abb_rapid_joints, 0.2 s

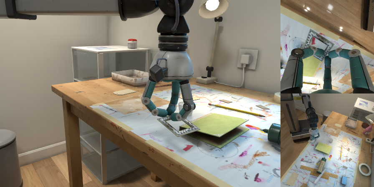R joints 92 185 197 0 -90 -134, 28 -822 56, 0 0 -100, 74 67 0, 10, tips 0 -17 133, 9 7 130, -8 6 131. Torso joints 572. Camera -435 -808 241, 96 11 -27, 12 -99 2
MoveAbsJ [91.6,184.7,197.3,0.2,-90.0,-133.6], vmax, fine, tool0;
g_MoveTo 9.6;
Set_thumb [0.0,-16.9,133.4];
Set_index [9.1,6.5,130.4];
Set_middle [-8.0,6.5,130.9];
Set_torso [572.5];

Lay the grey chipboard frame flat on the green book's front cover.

MoveAbsJ [91.2,186.2,198.8,-0.1,-89.7,-133.5], vmax, fine, tool0;
g_MoveTo 0.0;
Set_thumb [0.0,-12.2,130.7];
Set_index [8.9,5.5,129.8];
Set_middle [-7.3,4.5,129.4];
